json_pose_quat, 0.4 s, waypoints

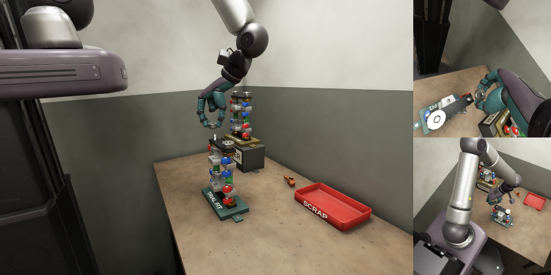R 374 -4 242, 0 0 -100, -60 80 0, 25, tips 15 27 124, 23 66 125, 6 67 126, -10 43 55, -22 42 51. Base. Camera 165 -512 372, 33 89 -30, 93 -36 -6
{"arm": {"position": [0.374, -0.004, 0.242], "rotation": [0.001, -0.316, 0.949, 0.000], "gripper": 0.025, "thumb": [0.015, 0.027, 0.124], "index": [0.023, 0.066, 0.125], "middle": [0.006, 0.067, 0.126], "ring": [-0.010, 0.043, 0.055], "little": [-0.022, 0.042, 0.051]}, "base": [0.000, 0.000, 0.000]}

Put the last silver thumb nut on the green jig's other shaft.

{"arm": {"position": [0.373, -0.018, 0.233], "gripper": 0.010, "thumb": [0.015, 0.037, 0.122], "index": [0.023, 0.062, 0.124], "middle": [0.006, 0.060, 0.124], "ring": [-0.010, 0.044, 0.055]}}
